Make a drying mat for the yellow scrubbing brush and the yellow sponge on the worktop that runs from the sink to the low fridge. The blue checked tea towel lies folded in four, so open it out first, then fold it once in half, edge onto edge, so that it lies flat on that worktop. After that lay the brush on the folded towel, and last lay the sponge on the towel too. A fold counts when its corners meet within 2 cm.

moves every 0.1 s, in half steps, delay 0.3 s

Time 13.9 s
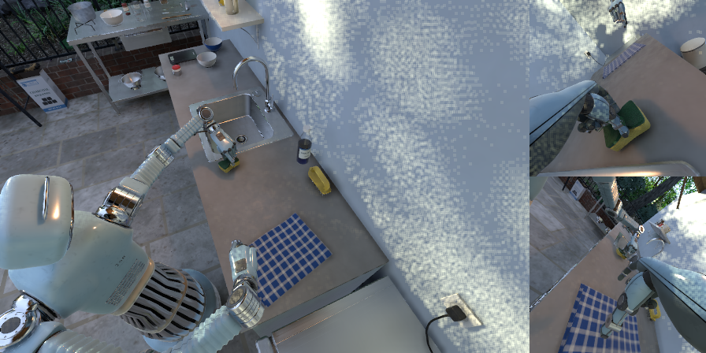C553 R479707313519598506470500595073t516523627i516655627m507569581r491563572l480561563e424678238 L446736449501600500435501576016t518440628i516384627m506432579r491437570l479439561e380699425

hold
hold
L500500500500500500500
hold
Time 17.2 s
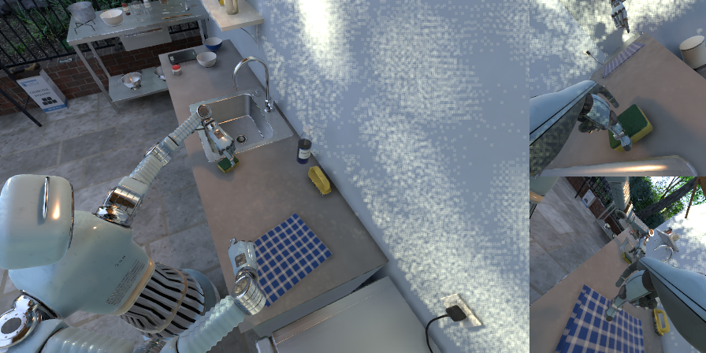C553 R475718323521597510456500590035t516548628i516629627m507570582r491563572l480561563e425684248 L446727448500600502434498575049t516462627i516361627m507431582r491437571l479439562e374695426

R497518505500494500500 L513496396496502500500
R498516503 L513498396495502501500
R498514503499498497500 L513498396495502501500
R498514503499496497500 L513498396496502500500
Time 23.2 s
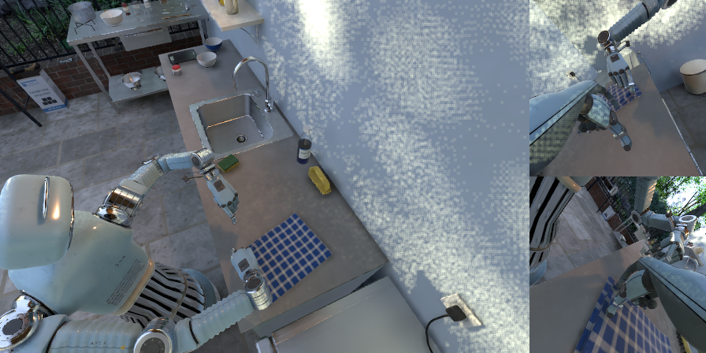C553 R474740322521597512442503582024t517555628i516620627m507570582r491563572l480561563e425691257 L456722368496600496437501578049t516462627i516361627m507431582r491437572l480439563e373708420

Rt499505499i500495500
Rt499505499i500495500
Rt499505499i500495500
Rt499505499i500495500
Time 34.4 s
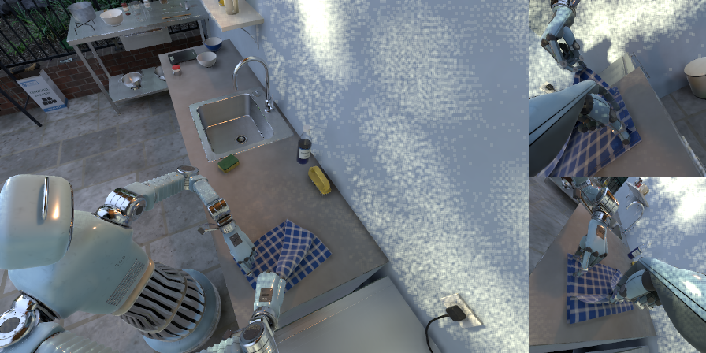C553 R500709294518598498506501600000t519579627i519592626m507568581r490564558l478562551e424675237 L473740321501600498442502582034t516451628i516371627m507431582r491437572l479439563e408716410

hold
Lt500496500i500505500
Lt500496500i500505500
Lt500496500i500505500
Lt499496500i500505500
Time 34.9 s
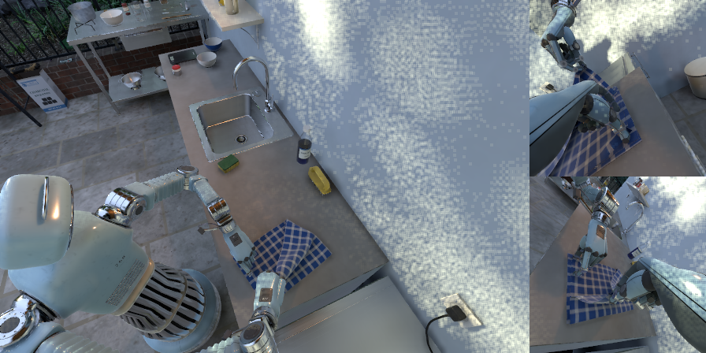C553 R500709294518598498506501600000t519579627i519592626m507568581r490564558l478562551e424675237 L473740321502600498442502582029t517449628i516376627m507431582r491437572l479439563e408716410

Lt499496500i500505500
Lt499496499i500505500
Li500505500
Lt499502500i500505500
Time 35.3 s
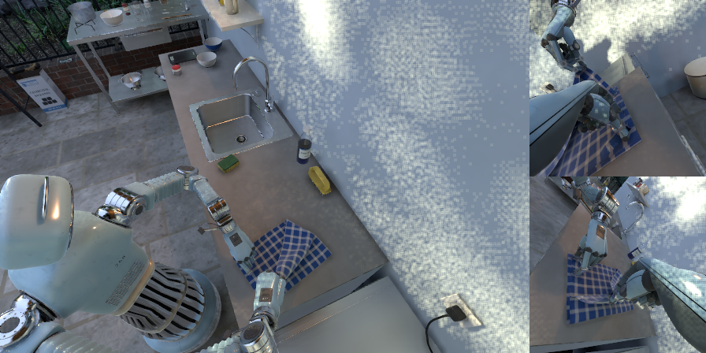C553 R500709294518598498506501600000t519579627i519592626m507568581r490564558l478562551e424675237 L473740322501600498442502582022t517445628i516382627m507431582r491437572l479439563e408716410

Li500505500
Lt499503500i500505500
Li500505500
Li500505500
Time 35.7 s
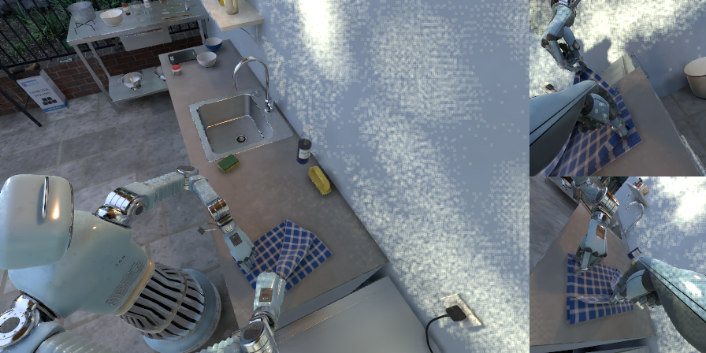C553 R500709294518598498506501600000t519579627i519592626m507568581r490564558l478562551e424675237 L473740321501600498442502582019t516446628i516388627m507431582r491437572l479439563e408716410

Li500505500
Li501505500
Li501505500
Li501505500
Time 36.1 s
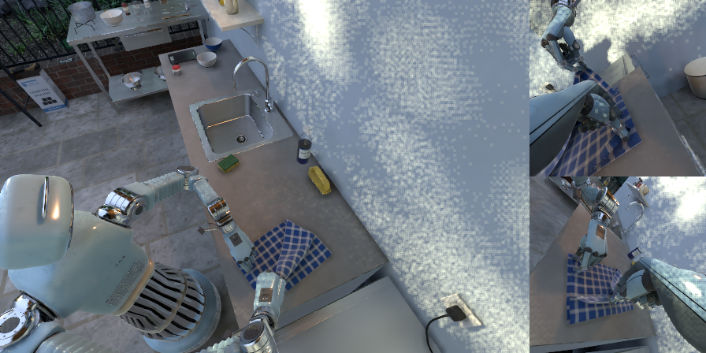C553 R500709294518598498506501600000t519579627i519592626m507568581r490564558l478562551e424675237 L473740321501600498442502582018t516447628i516393628m507431582r491437572l479439563e408716410

Li500505500
Li500505500
Li500505500
Li501505500
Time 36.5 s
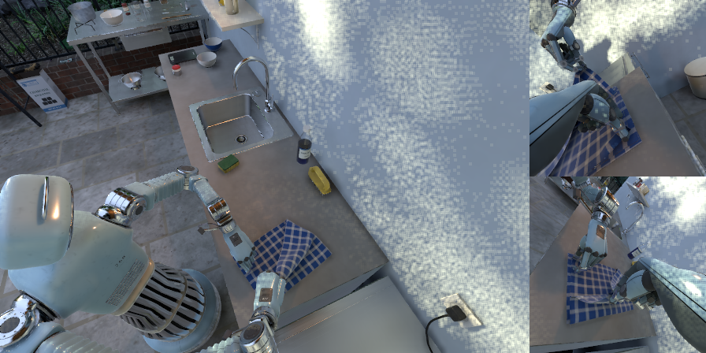C553 R500709294518598498506501600000t519579627i519592626m507568581r490564558l478562551e424675237 L473740321501600498442502582015t516447628i517398628m507431582r491437572l479439563e408716410

Li501505500
Li501505500
Li500505500
Li500505500
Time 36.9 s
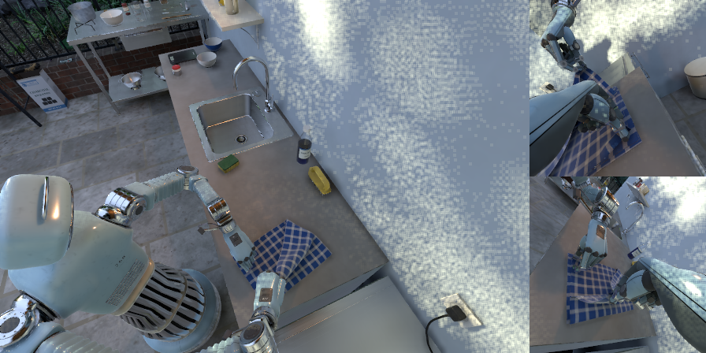C553 R500709294518598498506501600000t519579627i519592626m507568581r490564558l478562551e424675237 L473740321501600498442502582013t517447628i518403628m507431582r491437572l479439563e408716410

Lt500495500i501505498m500500499r500500499l501500499
Lt500486499i503514494m500501496r500500496l501500497
Lt500477498i504522490l501500496
Lt500477497i503522490m500501496r500500496l501500496
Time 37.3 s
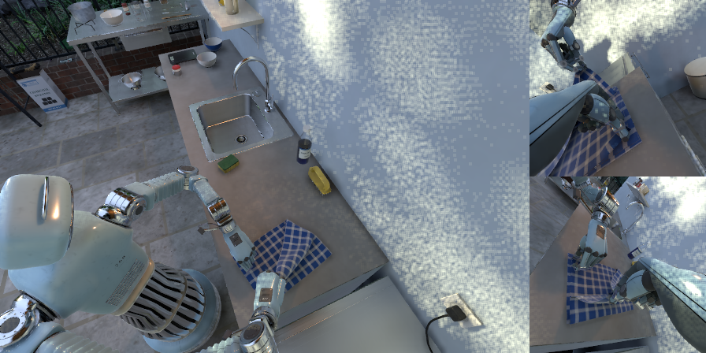C553 R500709294518598498506501600000t519579627i519592626m507568581r490564558l478562551e424675237 L473740321501600498442502582010t517446628i519408628m507431582r491437572l479439563e408716410

Lt499493499i498493504m500500501r500500503l501500503
Lt499486498i500502501m501500499r500500501l500500502
Lt500479495i502512496m501501496r499500498l500500498
Lt501476493i504520490m501501496l501500496
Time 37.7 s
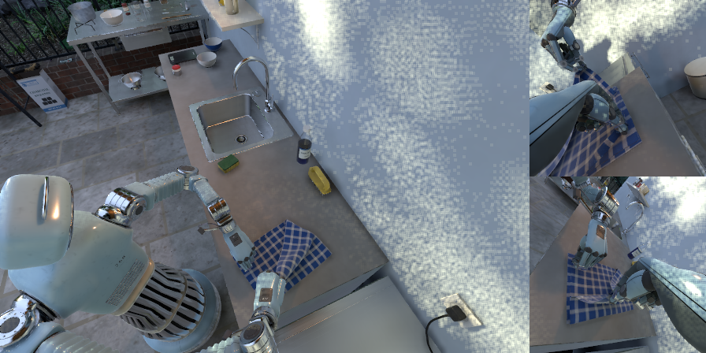C553 R500709294518598498506501600000t519579627i519592626m507568581r490564558l478562551e424675237 L473740322501600498442502582000t517433628i520418623m506432580r491437568l480439559e408716410

Lr500500496
L499500502m501501496r500500496l501500497
Ll501500497
L497500501t501477491m501501496r499500496l500500497
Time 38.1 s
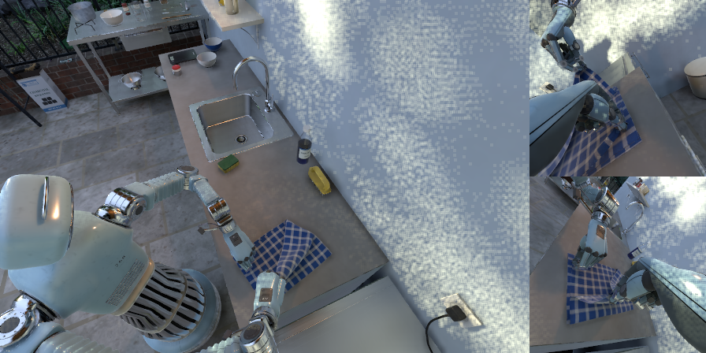C553 R500709294518598498506501600000t519579627i519592626m507568581r490564558l478562551e424675237 L473740322501600498442502582000t517428627i520415625m506432580r491438566l479439558e408716410

Lt501477488m501501496r499500496l500500497
Ll500500497
L499498502i504519492m501501496r500499497l501499497
Lm501501496l500499498
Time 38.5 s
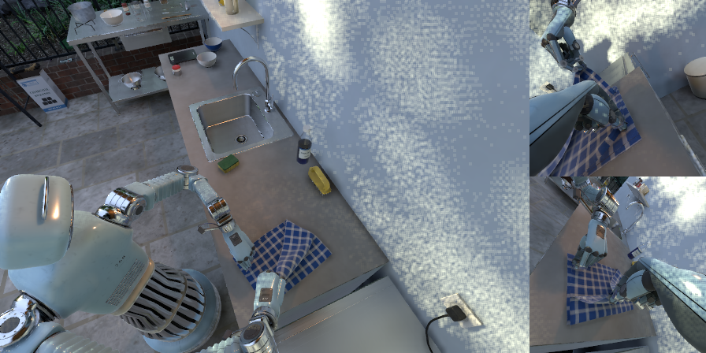C553 R500709294518598498506501600000t519579627i519592626m507568581r490564558l478562551e424675237 L473740322501600498442502582000t517428628i520415624m506435580r490438562l479439554e407716410

Lr500498498l500499498
Lm501501496
Lr499498499
hold
Lm502501495
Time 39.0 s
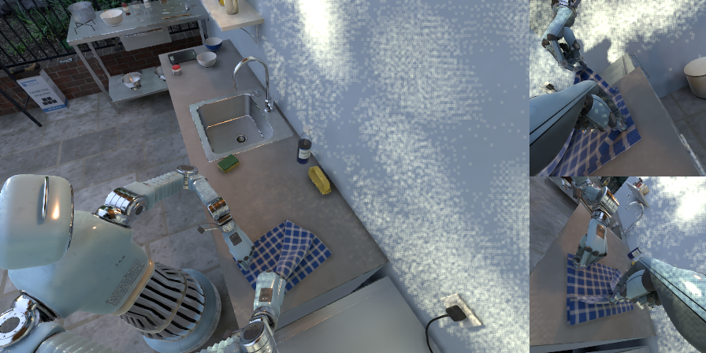C553 R500709294518598498506501600000t519579627i519592626m507568581r490564558l478562551e424675237 L473740322501600498442502582000t517429627i520416623m506438579r490436558l478438551e407716410

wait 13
L497480501
R498496499 L499458502
R495494492 L507440509
R493492484502502501500 L513432517
R492492474502510504500 L523432528502508501500
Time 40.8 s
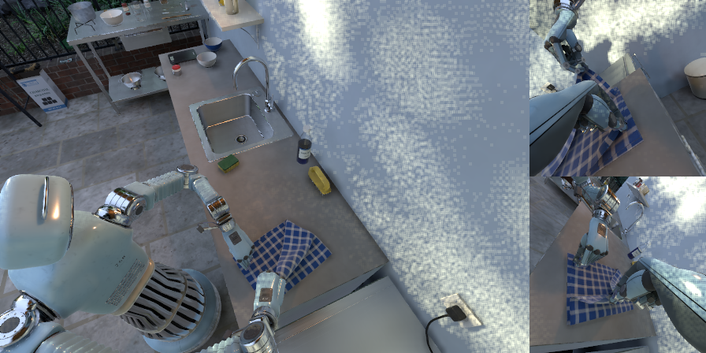C553 R500709294518598498506501600000t519579627i519592626m507568581r490564558l478562551e424675237 L473735322502600498442502582000t517429627i520416623m506438579r490436558l478438551e409714411

R489490468502518508500 L530436536502514501500e526458511
R488490465502520508500 L536438542502516501500e526464506
R486488464502518508500 L535442544502514501500
R486488464502516508500 L535442544502512501500
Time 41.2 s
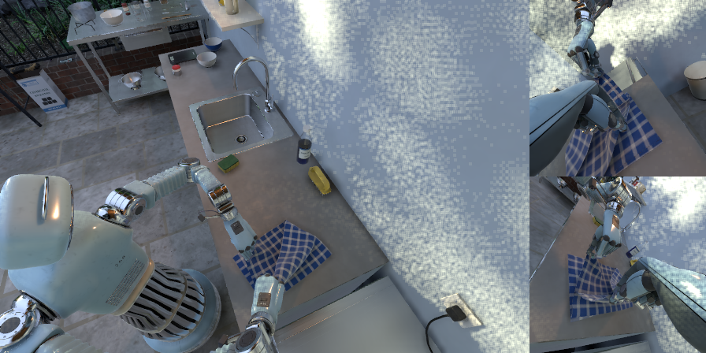C553 R498707289515599497513501599000t519579627i519592626m507568581r490564558l478562551e422676230 L478721328501600499447502585000t517429627i520416623m506438579r490436558l478438551e414705413

R487490467503514506500i504476490 L532446540502512501500
R491492472503512506500 L526456531502510501500
R493494480501510505500e489492479 L519468523502506501500
R494496490 L511484513
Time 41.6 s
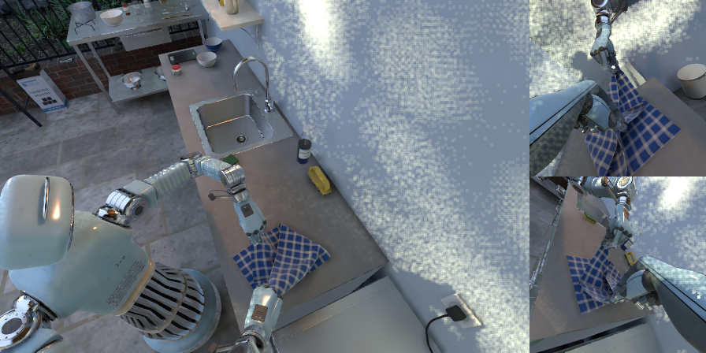C553 R495705282510599497524500597000t518579626i519592626m507568581r490564558l478562551e418676223 L484710337500600500455501589000t517429627i520416623m506438579r490436558l478438551e419699414

hold
hold
hold
hold
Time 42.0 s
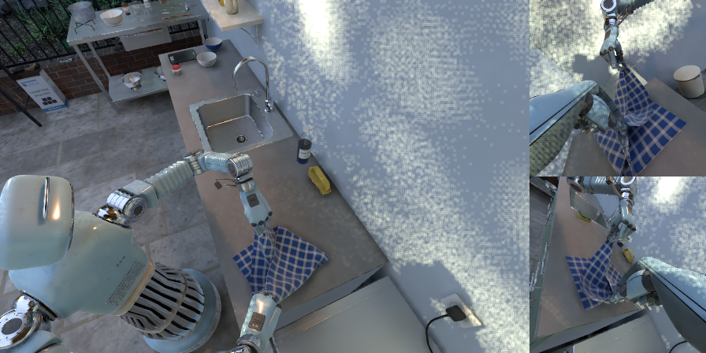C553 R494704278507600498530500595000t518579626i519592626m507568581r490564558l478562551e416675219 L488704341500600500458500591000t517429627i520416623m506438579r490436558l478438551e423694413

hold
hold
hold
hold
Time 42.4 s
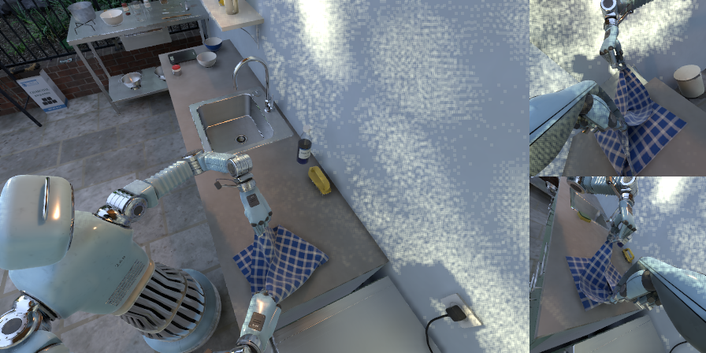C553 R494704278507600498530500596000t518579626i519592626m507568581r490564558l478562551e416675219 L488704341500600500458500591000t517429627i520416623m506438579r490436558l478438551e423694413

hold
hold
R497482494503504499500 L510482499497498498500
R493462484505508499500 L525462496491496495500
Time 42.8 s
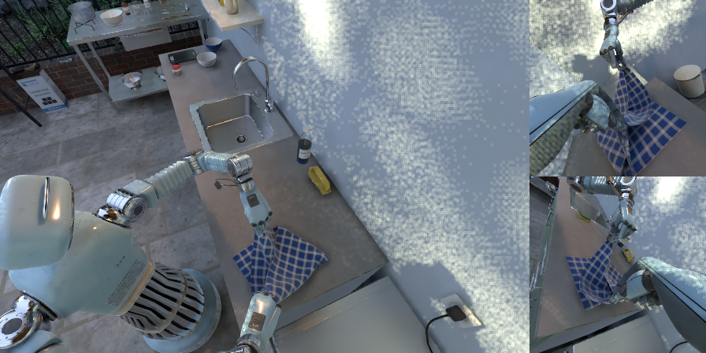C553 R494704278507600498530500596000t518579626i519592626m507568581r490564558l478562551e416675219 L488704341500600500458500591000t517429627i520416623m506438579r490436558l478438551e423694413

R489440475509512496500 L539440493489492491500
R487428471511516497500 L547428491487490490500
R486420469511518497500 L554420490486490489500
R486418469514518496500 L557418490483490490500
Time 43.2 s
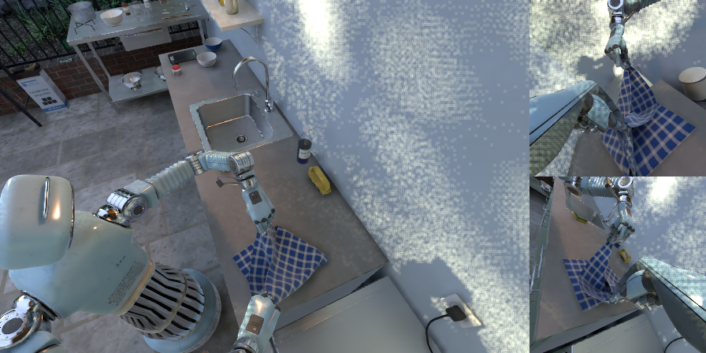C553 R493699277508600500533497594000t518579626i519592626m507568581r490564558l478562551e414674217 L492699340502600496456504590000t517429627i520416623m506438579r490436558l478438551e424693413

R484418468514518496500e469474466 L557418490483488490500
R484418468514518496500e468470467 L557418490484488488500
R484416468511518497500e470468473 L556416491484488488500
R485416470511518497500e474470478 L557418490484488488500
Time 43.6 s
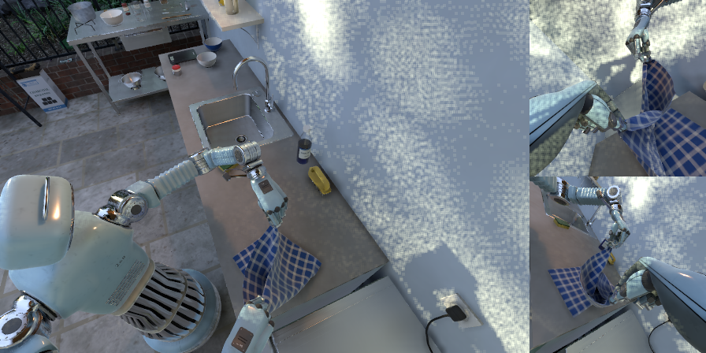C553 R490679269511599509547487587000t519579627i519592626m507568581r490564558l478562551e407669207 L506679337510598484449519584000t517429627i520416624m506438579r490436558l478438551e434686407

R486416476511516497500e480466483 L557418487486488489500
R488416477511516497500e482464487 L554418483486488489500
R489416479512516495500e481466489 L553416480484488488500
R489416484512514495500 L551416477485488486500
